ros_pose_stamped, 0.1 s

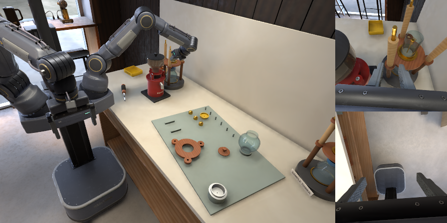R 511 -57 318, 0 0 -100, 0 -100 0, 110. L 89 705 259, -75 6 -66, 7 100 0, 32. Base. Camera 1094 -131 781, -62 50 -60, 60 80 4
right_pose: {position: {x: 0.5110, y: -0.0572, z: 0.3177}, orientation: {x: 1.000, y: 0.000, z: -0.001, w: 0.001}}
right_gripper: {position: 0.1100}
left_pose: {position: {x: 0.0894, y: 0.7049, z: 0.2591}, orientation: {x: -0.033, y: -0.909, z: -0.016, w: 0.415}}
left_gripper: {position: 0.0319}
base: {forward: 0.0000, left: 0.0000, turn_left: 0.000}

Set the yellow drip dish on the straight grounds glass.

right_pose: {position: {x: 0.5108, y: -0.0572, z: 0.3178}, orientation: {x: 1.000, y: 0.000, z: -0.001, w: 0.001}}
left_pose: {position: {x: 0.1323, y: 0.7008, z: 0.2444}, orientation: {x: -0.102, y: -0.919, z: -0.041, w: 0.378}}
base: {forward: -0.0001, left: 0.0000, turn_left: 0.000}
